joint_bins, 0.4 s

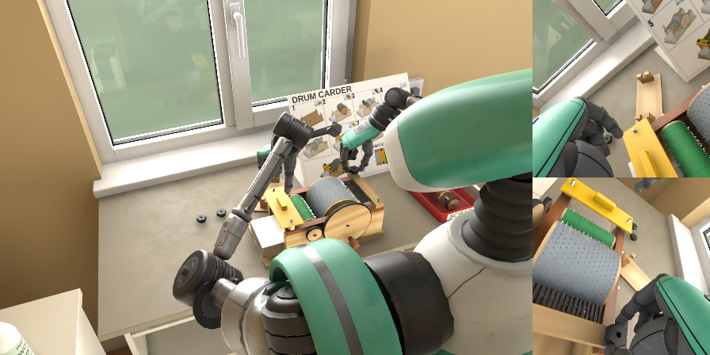R joints 75 34 -66 59 99 -72 -57, 605 -161 987, 1 -2 -100, 25 97 -1, 12, tips 14 27 124, 15 65 126, 7 45 70, -10 42 62, -22 41 55. L joints 56 22 -45 102 26 -99 46, 543 72 1053, -1 3 -100, -100 -1 1, 35, tips 15 -12 124, 15 -81 125, 7 -43 74, -10 -41 66, -21 -39 60. Torso joints 320. Base. Camera -215 331 1655, 77 -22 -59, -31 -95 -5

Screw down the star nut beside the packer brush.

128 128 128 127 128 128 128 48 119 122 129 134 134 129 128 128 128 128 128 128 128 128 128 128 128 128 128 128 128 128 93 128 128 128 128 128 128 128 128 128 128 128 128 128 128 128 128 128 128 128
